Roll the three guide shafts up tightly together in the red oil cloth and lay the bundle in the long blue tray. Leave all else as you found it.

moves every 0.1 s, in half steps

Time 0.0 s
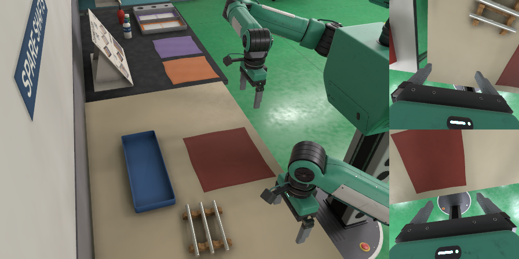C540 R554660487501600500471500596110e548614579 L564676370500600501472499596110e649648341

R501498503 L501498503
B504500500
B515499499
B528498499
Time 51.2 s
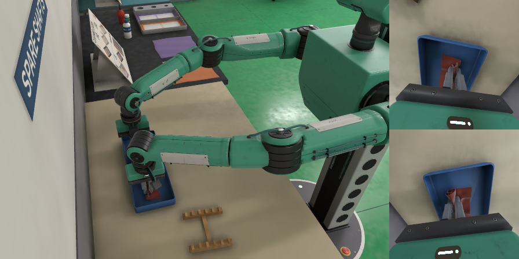C540 R451704465503600492595499531005e519637531 L466704418496599510405500470007e560636394

hold
hold
R504498500
R504496500 L502494501
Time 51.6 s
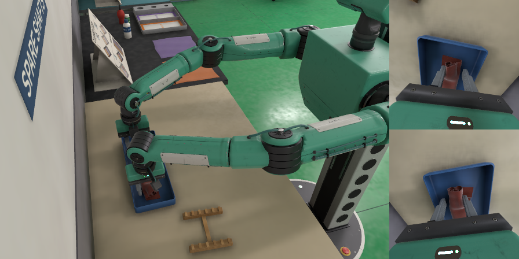C540 R451704465503600492595499531042e519637531 L466705418497599510405500470042e560636394

R504482502 L502478501
R504464502 L504456502
R507440504 L513434502
R516424508 L521420502
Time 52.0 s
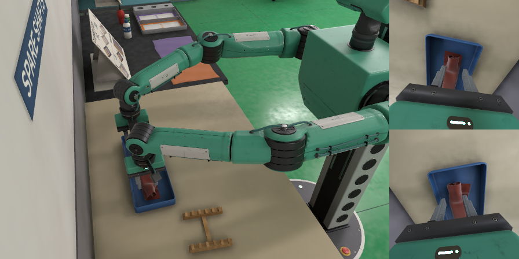C540 R451695466503600492595499531042e519633532 L467695418496599510405500470042e560631393

R528420528 L539418489
R539426551 L559426476
R544438574 L578438461
R547450584498500499500 L588450455500500500500
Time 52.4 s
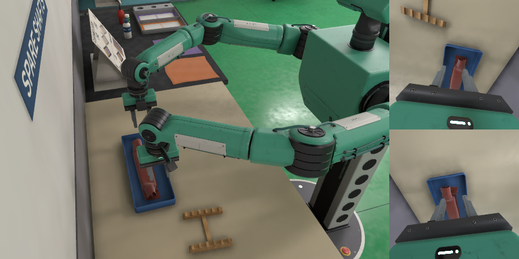C540 R459681477503600492595500531042e519622549 L480681412496599510405499470042e569620378

R543464580 L581462456
R534472562 L563472464
R520484535 L537484480
R509494513
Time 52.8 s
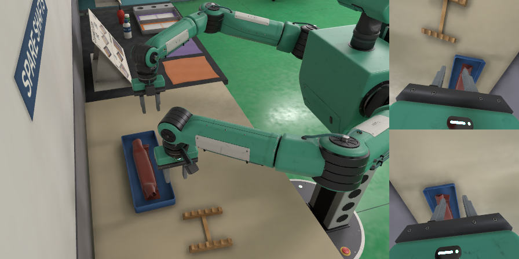C540 R465676488503600491595500531042e521618566 L491676406496599510405499470042e580616365

hold
hold
hold
hold
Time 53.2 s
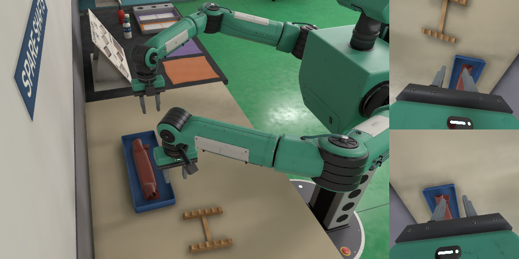C540 R465676488503600491595499531042e521618567 L490676406496599510405500470042e580616365

L504496500
R504498502 L504496500
hold
hold
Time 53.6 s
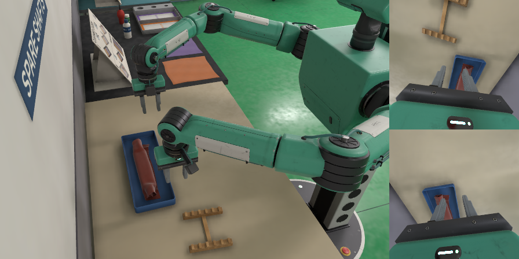C540 R465676488503600491595499531042e521618567 L491676406496599510405500470042e580616365

hold
hold
hold
hold
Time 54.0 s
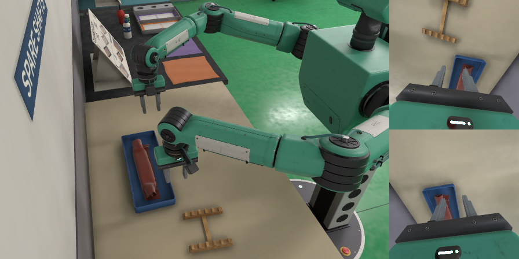C540 R465676488503600491595499531042e521618567 L491675406496599510405500470042e580616365

hold
hold
hold
hold
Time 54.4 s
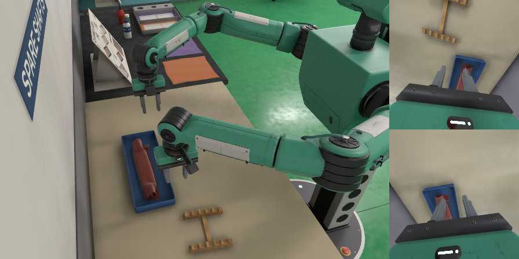C540 R465676488503600491595499531042e521618567 L491675406496599510405500470042e580616365

done
